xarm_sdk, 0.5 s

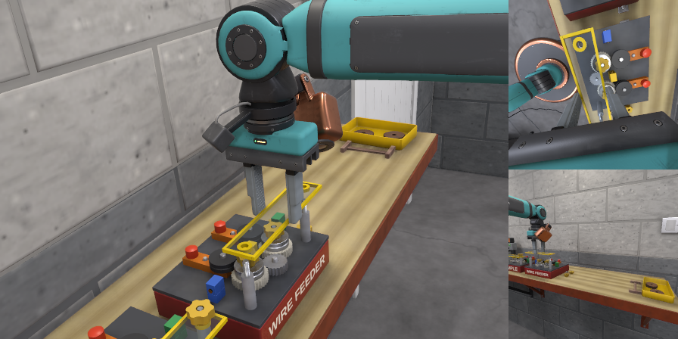R 417 8 1032, 0 0 -100, 100 -9 0, 44. Camera 177 509 1350, 43 -80 -42, -90 -43 -9
arm.set_servo_cartesian([417.1, 8.2, 1031.8, -179.9, 0.1, 84.9])
arm.set_gripper_position(344)

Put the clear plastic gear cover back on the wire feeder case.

arm.set_servo_cartesian([417.2, 9.5, 1019.9, -179.9, -0.1, 84.8])
arm.set_gripper_position(266)
